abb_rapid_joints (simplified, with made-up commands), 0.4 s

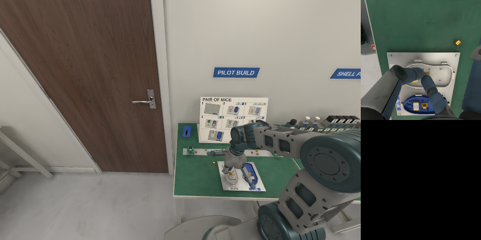R joints 81 -86 0 134 0 46 60, 352 -142 66, 0 0 -100, 57 -82 0, 1, tips 0 -6 158, 124 0 138, 0 14 158, -124 0 138. Torso joints 526. Base. Camera 24 150 708, 76 -11 -64, -15 -99 0
MoveAbsJ [81.3,-86.3,0.0,133.8,0.2,46.1,60.0], v10, fine, tool0;
g_MoveTo 0.7;
Set_thumb [0.0,-6.2,157.8];
Set_index [124.0,0.0,138.1];
Set_middle [0.0,13.5,157.8];
Set_ring [-123.7,0.0,138.4];
Set_torso [525.9];
Set_base [0.0,0.0,0.0];

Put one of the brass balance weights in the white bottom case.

MoveAbsJ [75.6,-82.8,4.0,127.0,0.2,48.9,74.1], v150, fine, tool0;
g_MoveTo 0.1;
Set_thumb [0.0,-4.1,156.9];
Set_index [124.1,0.0,137.6];
Set_middle [0.0,6.4,156.2];
Set_ring [-124.3,0.0,138.5];
Set_base [0.1,0.0,0.0];
